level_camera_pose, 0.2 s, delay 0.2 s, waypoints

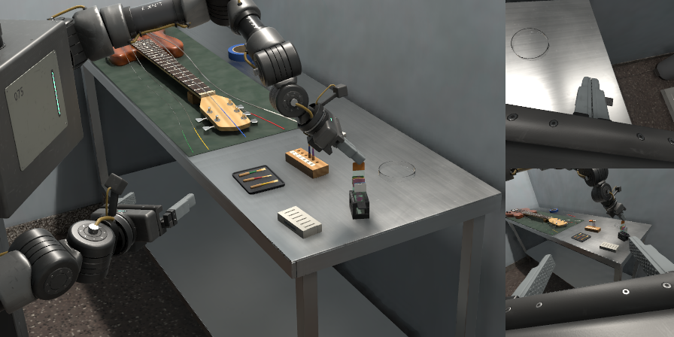R -199 702 1261, 41 11 90, 91 -15 -39, 110. L 186 830 1644, 71 71 1, 2 0 -100, 0. Camera 959, -2 46 89, 100 5 0
R450675565541511590591485461110 L547707661571571501502500400000

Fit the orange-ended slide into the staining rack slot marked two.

L547708661
